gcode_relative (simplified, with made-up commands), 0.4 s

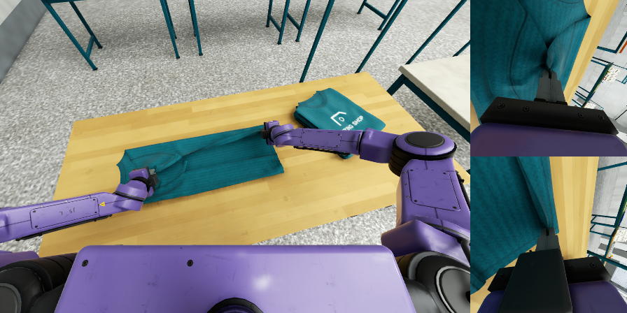R 631 -137 837, 68 17 -71, 69 18 70, 4. L 407 332 854, 69 17 -71, 69 17 71, 3. Base. Head 0 60. Camera 117 0 1488, 50 0 -87, 0 -100 0

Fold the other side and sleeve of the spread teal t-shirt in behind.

T1 G91 G1 X-1.1 Y-0.1 Z-0.6 A0.2 B-0.9 C-0.1 S1.4
T2 G91 G1 X-2.8 Y4.3 Z-3.6 A0.9 B-0.6 C0.4 S0.6
